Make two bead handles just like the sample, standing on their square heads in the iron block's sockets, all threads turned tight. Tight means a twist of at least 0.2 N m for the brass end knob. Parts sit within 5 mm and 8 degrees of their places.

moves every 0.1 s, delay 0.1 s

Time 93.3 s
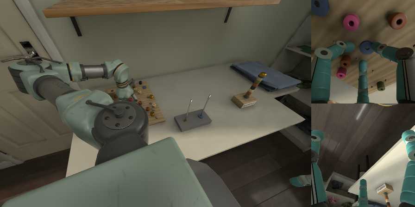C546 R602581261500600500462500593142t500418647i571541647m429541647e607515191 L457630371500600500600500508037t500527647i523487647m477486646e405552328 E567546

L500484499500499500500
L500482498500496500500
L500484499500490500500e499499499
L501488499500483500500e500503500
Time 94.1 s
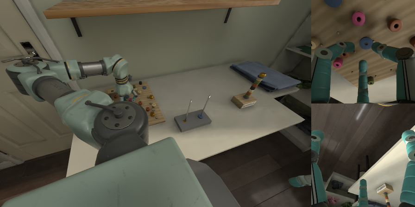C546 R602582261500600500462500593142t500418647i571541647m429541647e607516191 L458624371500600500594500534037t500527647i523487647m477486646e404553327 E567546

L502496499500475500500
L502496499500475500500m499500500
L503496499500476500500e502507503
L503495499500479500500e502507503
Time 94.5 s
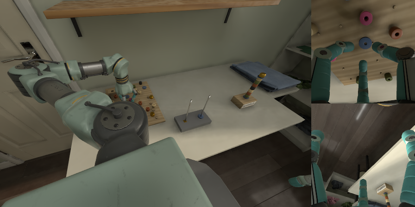C546 R602582261500600500462500593142t500418647i571541647m429541647e607516191 L459624371500600500582500557039t500528647i524486647m476486647e405554327 E567546

L502496499500485501500e502508503
Le501505502
hold
hold
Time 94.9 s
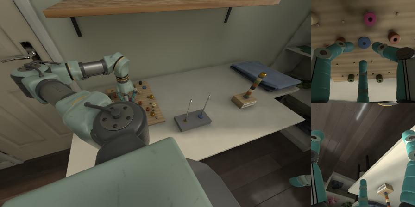C546 R602581261500600500462500593142t500418647i571541647m429541647e607516191 L459623371500600500574500567039t500528647i524486647m476486646e405556327 E567546

hold
hold
L501508498
L501518498
L502525499
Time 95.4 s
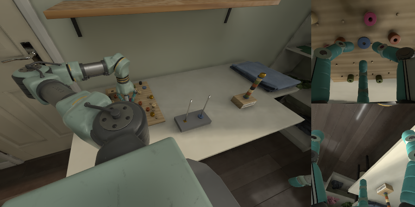C546 R602582261500600500462500593142t500418647i571541647m429541647e607516191 L459624371500600500574501567039t500528647i524486647m476486646e405556327 E567546

L501526499
L501519499
hold
L500503499501500499500
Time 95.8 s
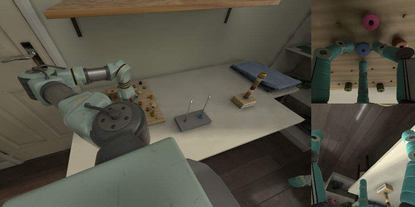C546 R602582261500600500462500593142t500418647i571541647m429541647e607516191 L460632371499600499574501567039t500528647i524486647m476486646e406559328 E567546

Lt500495500i496502500m503502500
Lt500488500i490506500m510506500
Lt500488500i490506500
Lt500494500i491505500m510505500
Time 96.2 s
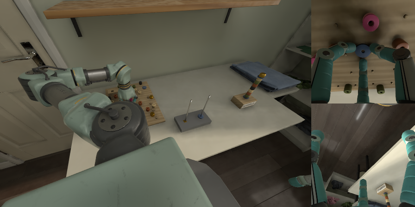C546 R602582261500600500462500593142t500418647i571541647m429541647e607516191 L460632371500600500574500567026t500520647i519489647m481489647e406560328 E567546

Lt500498499i497502499m501501499
Lt500494497i492505495m506503496
L499498499m507504496
L500490499t500493498i491505496m507504497
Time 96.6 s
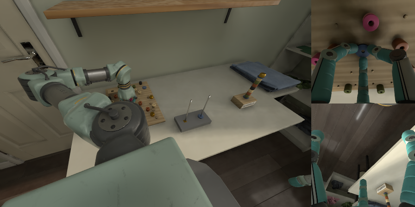C546 R602582261500600500462500593142t500418647i571541647m429541647e607516191 L460632371500600500574500567019t500516646i516491646m484491646e405560328 E567546

L501480498t500496498i492504496m507504497
L508467496t500495498i491505496m508504496e502490504
L518458492t500494497i490506495m509505495
L534454486t500493497i489506495m511505495
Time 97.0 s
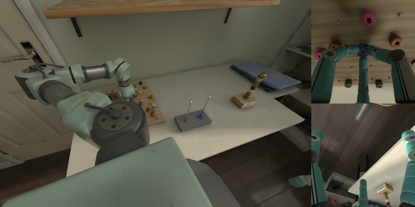C546 R602582261500600500462500593142t500418647i571541647m429541647e607516191 L461626371500600500574500567017t500515646i515492646m485492646e405558328 E567546

L548454481t500492496i488507494m512506494
L558456478t500491496i487507493m513507494
L563458476t500491495i486507492m513507493e537495546
L564458475
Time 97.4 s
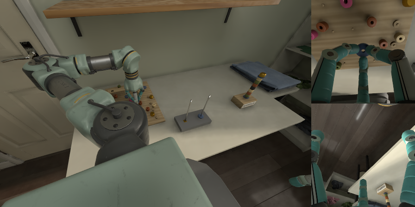C546 R602581261500600500462500593142t500418647i571541647m429541647e607516191 L477611365500600501574499567017t500515646i515492646m485492646e412553338 E567546

L564458475
L564457475
L564457475
L565457474
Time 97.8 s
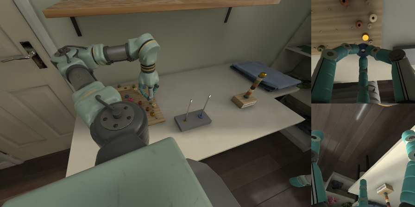C546 R602581261500600500462500593142t500418647i571541647m429541647e607515191 L494600359500600501574499567017t500515646i515492646m485492646e423552349 E567546

L565457474
L565457474
L565459474
L567463474
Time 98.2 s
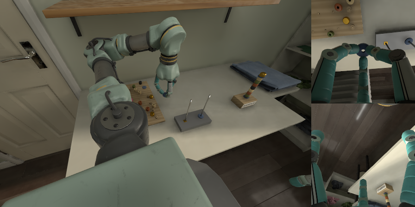C546 R602581261500600500462500593142t500418647i571541647m429541647e607515191 L516586351500600500574500567017t500515646i515492646m485492646e452550366 E567546

L567468474t500492497i488506494m511506494e592488519
L558475477t500494497i490505495m509505495e578489512
L546481481e562488505
L528488487t500494497
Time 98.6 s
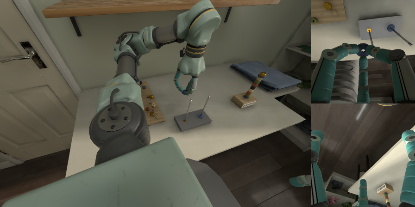C546 R601581261500600500462500593142t500418647i571541647m429541647e607515191 L533578345500600500574500567017t500515646i515492646m485492646e472548370 E567546

L515493493500500500500
hold
L501498498
hold
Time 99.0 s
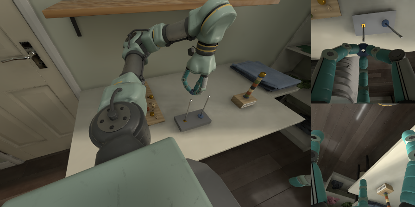C546 R601581261500600500462500593142t500418647i571541647m429541647e607515191 L539577343500600500574500567017t500515646i515492646m485492646e481546371 E567546

hold
L500508498
L500517498
L500525498
L500527499
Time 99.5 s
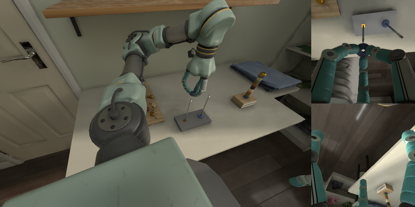C546 R601581261500600500462500593142t500418647i571541647m429541647e607515191 L539579343500600500574500567017t500515646i515492646m485492646e481547371 E567546

L499524499
L499519499
L499512498
hold
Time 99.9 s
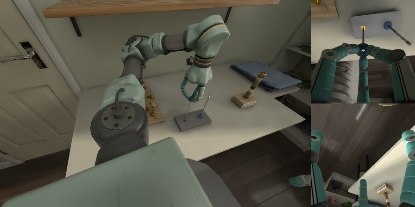C546 R601581261500600500462500593142t500418647i571541647m429541647e607515191 L539587343500600500574500567017t500515646i515492646m485492646e479551371 E567546

hold
hold
hold
L500512499
L500526499
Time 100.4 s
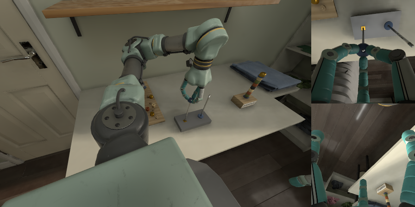C546 R601581261500600500462500593142t500418647i571541647m429541647e607515191 L539588343500600500574500567017t500515646i515492646m485492646e479552371 E567546

L499545499
L499556499
L499555498
L499547498
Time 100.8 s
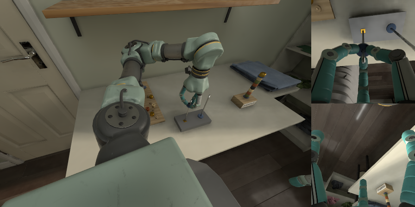C546 R601581261500600500462500593142t500418647i571541647m429541647e607515191 L539599343500600500574500567017t500515646i515492646m485492646e477555371 E567546

L499530498t500498499i495502497m505502497
Lt500507500i503498499m497498499
Lt500512501i508495500m492495501
Lt500512501i509494501m491494501
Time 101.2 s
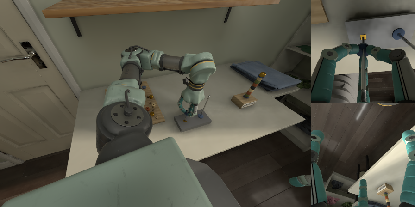C546 R601581261500600500462500593142t500418647i571541647m429541647e607515191 L539611343500600500574500567020t500518646i516492645m484491645e475560371 E567546

hold
hold
hold
L500497499
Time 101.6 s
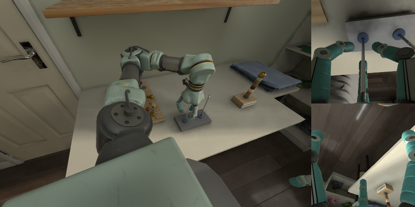C546 R601581261500600500462500593142t500418647i571541647m429541647e607515191 L539612343500600500574500567039t500528647i524486647m476486646e475560371 E567546

L500487499
L500473499
L500453499
L499437499t500496500i496502500m503502500
L498430499t500495500m504502500
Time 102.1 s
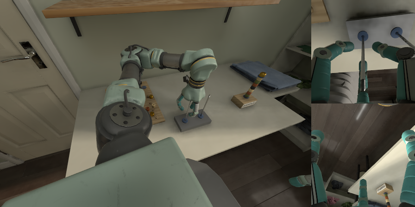C546 R601581261500600500462500593142t500418647i571541647m429541647e607515191 L539606343500600500574500567040t500528647i524486647m476486646e476558371 E567546

L495432501i496502500m504502500
L489448508500501500500t500497499i496502499m504502499
L480466517500502500500t500499500i499501500m501501500
L468488529500504500500
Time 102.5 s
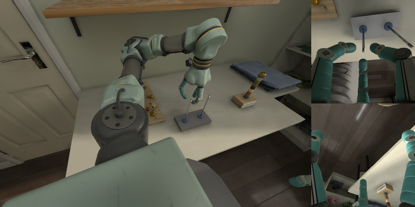C546 R601581261500600500462500593142t500418647i571541647m429541647e607515191 L538586344500600500574500567030t500523646i520488646m480488646e478551371 E567546

L458505539500506500500
L452521544500508501500
L451533546500509501500
L452540545501510501500
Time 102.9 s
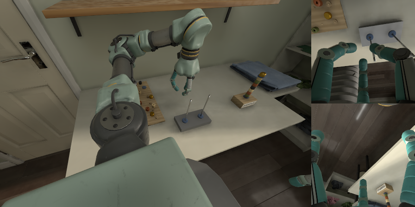C546 R601581261500600500462500593142t500418647i571541647m429541647e607515191 L528585354501600500578500563029t500523647i520489647m480489646e463550369 E567546

L452542545501510500500
L450537547501510500500
L448531549500511499500e452498477
L446525551501511499500e460497478
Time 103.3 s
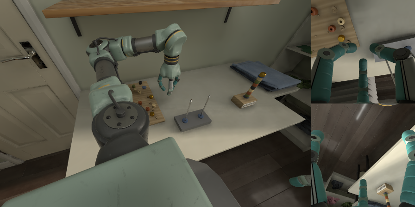C546 R602581261500600500462500593142t500418647i571541647m429541647e607515191 L513598368500600500584501555029t500522647i520489647m480489646e444550363 E567546

L445522552501511499500e466499480
L444520553501511500500
L444520553501511500500
L443520553501511500500
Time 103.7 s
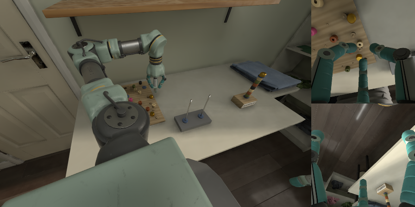C546 R602581261500600500462500593142t500418647i571541647m429541647e607515191 L498605384500600500589500545029t500522647i520489647m480489646e433550356 E567546

L444520553501510500500
L443520553501510500500e495502497
L444520553501510500500
L444521552501509500500
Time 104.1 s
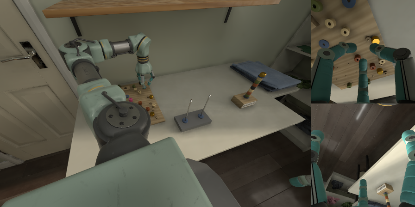C546 R602581261500600500462500593142t500418647i571541647m429541647e607515191 L481612400500600499594500535029t500522647i520489647m480489646e428548353 E567546

L447521550501508500500
L455520542
L466518532
L478512519
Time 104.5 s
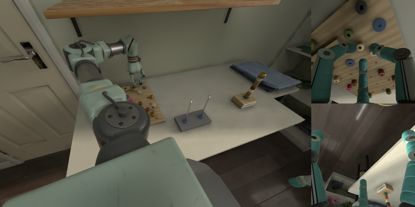C546 R602582261500600500462500593142t500418647i571541647m429541647e607516191 L465619415501600499596500527029t500522647i520489647m480489646e431550355 E567546

L489506509
hold
hold
hold
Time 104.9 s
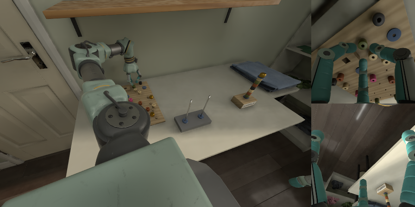C546 R602582261500600500462500593142t500418647i571541647m429541647e607516191 L460623420500600500597500526029t500522647i520489647m480489646e433551356 E567546

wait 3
L500498499
hold
hold
L500507498
L500515498
L500521498
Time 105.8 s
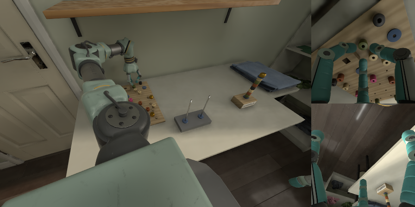C546 R602582261500600500462500593142t500418647i571541647m429541647e607516191 L460624421500600500597500526029t500522647i520489647m480489646e433551356 E567546

L500521499
L500515499e505507504
Le504505502
hold
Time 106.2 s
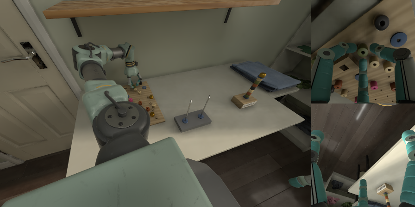C546 R602582261500600500462500593142t500418647i571541647m429541647e607516191 L460630421500600500597500526029t500522647i520489647m480489646e434552357 E567546

Lt500496500i496502500m503502500
Lt500495500m508505500
Lt500495500i495502500m504502500
Lt500495500i495502500m504502500
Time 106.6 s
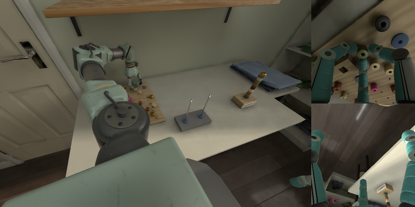C546 R602581261499600500462500593142t500418647i571541647m429541647e607515191 L460630421500600500597500526021t500519647i517490647m484491647e434552357 E567546

Lt500499499i498501499m502501499
Lt500496498i494504497m507504497
Lt500492495i489507493m512507493
Lt500489495i487508492m514508492
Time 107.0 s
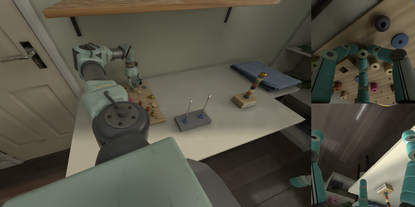C546 R602581261500600500462500593142t500418647i571541647m429541647e607515191 L460630421500600500597500526018t500517646i515491647m485492646e434552357 E567546

L500497498
L500490498
L501481497
L505471495
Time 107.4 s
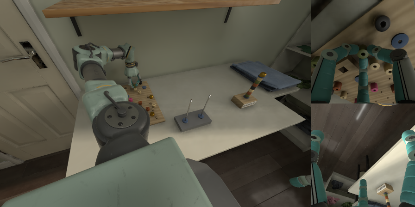C546 R602581261500600500462500593142t500418647i571541647m429541647e607515191 L460629420500600500597500526017t500517646i515491646m486493646e434552357 E567546

L512465490
L525466481e494495496
L539470472
L550475464
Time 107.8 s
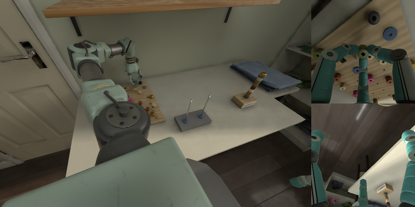C546 R602581261500600500462500593142t500418647i571541647m429541647e607515191 L463621418500600500597500526017t500517646i515491646m486493646e432550355 E567546

L556477460
L558479458
L559479457
L559480457e518503512
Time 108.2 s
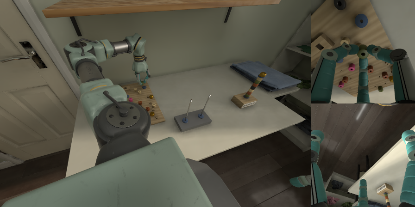C546 R602581261499600500462500593142t500418647i571541647m429541647e607515191 L479614408500600500597500526017t500517646i515491646m486493646e431549355 E567546

L559480457e522505514
L559480457e527506516
L559480457
L560480457
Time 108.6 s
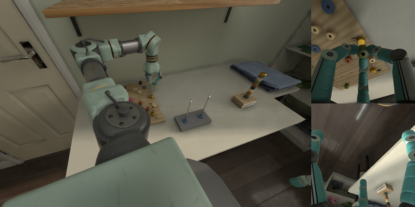C546 R602581261500600500462500593142t500418647i571541647m429541647e607515191 L497609395500600500597500526017t500517646i515491646m486493646e436550358 E567546

L560480456i488509494m513506494
L560480457
L559479457
L557474458
